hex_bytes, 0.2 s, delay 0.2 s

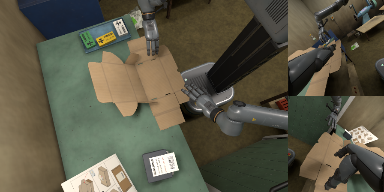R 42 772 525, 2 99 -11, 14 -11 -98, 89, tips 17 -8 123, 28 95 127, 6 101 124, -18 102 121. L 263 811 213, -14 97 20, 55 25 -80, 27, tips 58 -103 74, 33 -141 99, 6 -153 101, -22 -144 97. Base. Camera 1657, -1 96 29, 100 1 0

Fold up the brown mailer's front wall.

70AA2B82F8A080A8011D880080080080080080080080080080080080094374893184C7F87FEB7A800800800800800800800800800800800800800800800
